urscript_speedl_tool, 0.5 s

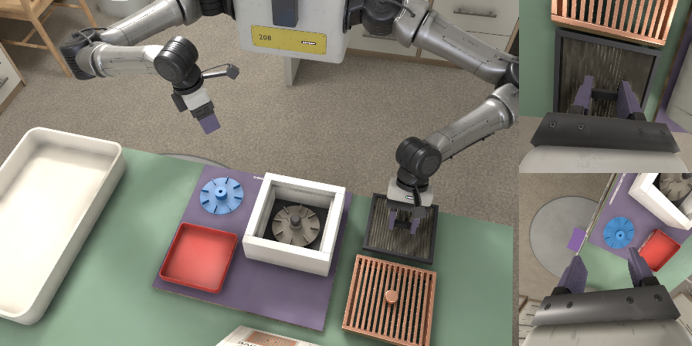R -194 832 772, 21 97 -8, 39 -16 -91, 66. L 254 1007 564, -13 89 -43, -96 0 29, 39. Base. Camera 1062, -7 81 59, 100 8 0

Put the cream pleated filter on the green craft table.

speedl(in_tool([0.000, 0.000, 0.000, 0.00, 0.00, 0.00]), a=5) # right
rq_move(76) # right
speedl(in_tool([-0.018, 0.000, 0.036, 0.00, 0.00, 0.00]), a=5) # left
rq_move(255) # left
set_base([0.000, 0.000, 0.000])
